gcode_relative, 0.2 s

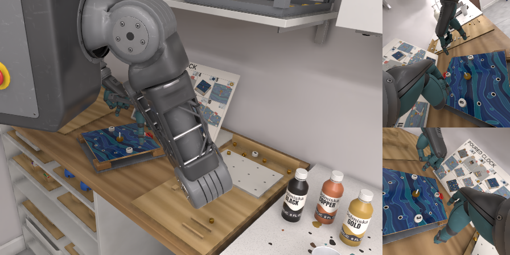R 428 -125 1003, 1 -3 -100, 100 5 0, 60, tips 15 -5 124, 15 97 125, 6 43 74, -10 40 66. L 542 23 1004, 0 -1 -100, 9 100 -1, 0, tips 21 -44 80, 18 -45 124, 7 -44 74, -10 -40 66. Base. Camera -503 -438 1522, 88 15 -45, 20 -98 6

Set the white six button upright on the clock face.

T1 G91 G1 X8.0 Y-25.0 Z0.9 A-0.6 B0.0 C4.6 S43.9
T1 M100 (thumb) 0.0 3.2 -0.2
T1 M100 (index) 0.0 -4.7 -0.1
T2 G91 G1 X-22.7 Y-16.2 Z1.7 A-3.2 B0.3 C0.9 S0.0
